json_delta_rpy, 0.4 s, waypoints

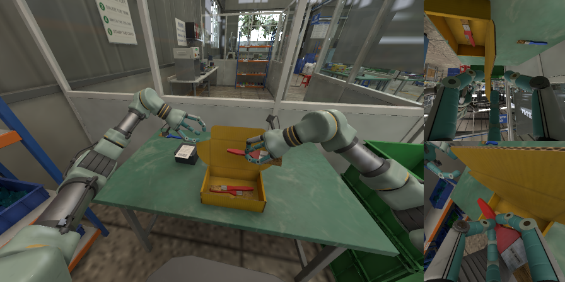R 554 -36 238, 27 68 -67, 6 -71 -70, 7, tips 0 -6 141, 14 3 144, -14 3 144. L 630 175 255, 19 -76 -62, 79 49 -36, 42, tips 0 29 147, 25 -14 146, -26 -15 147. Base. Camera 115 17 561, 83 16 -54, 19 -98 0

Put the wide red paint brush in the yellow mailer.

{"right": {"position": {"x": -5.4, "y": 50.2, "z": -95.2}, "rotation": {"roll": -2.8, "pitch": -1.4, "yaw": 8.4}, "grip": 0.00, "thumb": {"thumb_x": 0.0, "thumb_y": 1.0, "thumb_z": -0.4}, "index": {"index_x": -19.9, "index_y": -2.3, "index_z": -10.1}, "middle": {"middle_x": 19.0, "middle_y": -3.1, "middle_z": -10.0}}, "left": {"position": {"x": 12.3, "y": -8.9, "z": 4.7}, "rotation": {"roll": -1.4, "pitch": 4.3, "yaw": 3.5}, "thumb": {"thumb_x": 0.0, "thumb_y": -0.4, "thumb_z": -0.2}, "index": {"index_x": 0.1, "index_y": 0.0, "index_z": -0.2}, "middle": {"middle_x": 0.1, "middle_y": -0.5, "middle_z": 0.1}}}
